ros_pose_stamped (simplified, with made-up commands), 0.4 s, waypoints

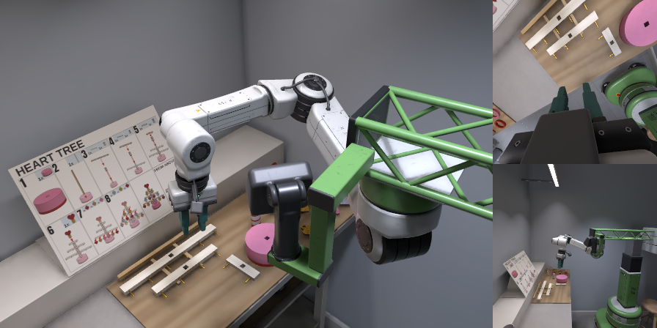R 730 128 268, 9 4 -99, -53 -85 -8, 29. Base. Camera 169 640 962, 50 -64 -58, -81 -59 -4
pose: {position: {x: 0.7296, y: 0.1285, z: 0.2683}, orientation: {x: -0.960, y: 0.276, z: -0.039, w: 0.032}}
gripper: {position: 0.0286}
base: {forward: 0.0000, left: 0.0000, turn_left: 0.000}

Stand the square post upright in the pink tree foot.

pose: {position: {x: 0.8025, y: 0.1089, z: 0.2009}, orientation: {x: -0.873, y: 0.479, z: -0.067, w: 0.058}}
gripper: {position: 0.0221}
